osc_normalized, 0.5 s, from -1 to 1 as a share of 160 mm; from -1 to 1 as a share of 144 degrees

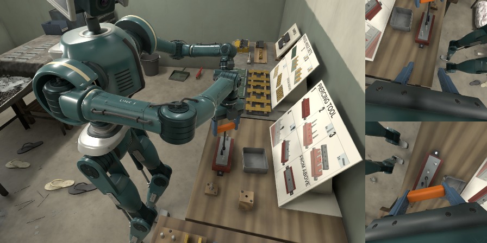R 451 35 968, -1 -1 -100, 81 59 -1, 79. L 419 259 970, 1 -57 -82, -100 -1 -1, 62. Base. Camera 498 -650 1548, -23 75 -62, 97 25 -6

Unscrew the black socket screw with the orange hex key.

[0.005, 0.004, -0.005, 0.000, 0.004, 0.440, -0.18, 0.000, 0.000, 0.000, 0.000, 0.000, 0.000, -0.13, 0.000, 0.000, 0.000]
